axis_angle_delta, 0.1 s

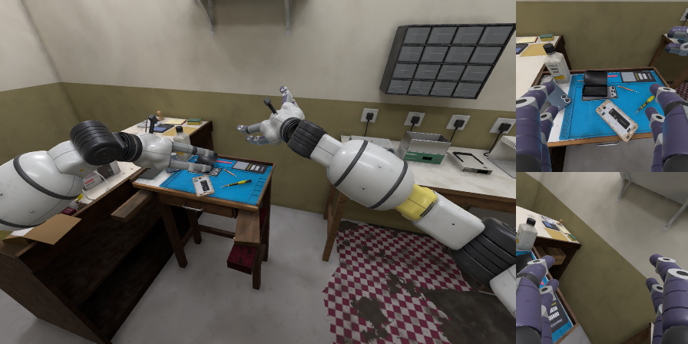R 1006 137 291, 88 47 -9, 43 -69 59, 202, tips 29 -117 235, 29 117 235, -29 117 235, -29 -117 235. L 839 446 157, 83 -16 -53, -18 -98 0, 202, tips 29 117 235, 29 -117 235, -29 -117 234, -29 117 235. Camera 167 16 556, 83 15 -54, 18 -98 0

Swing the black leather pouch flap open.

done
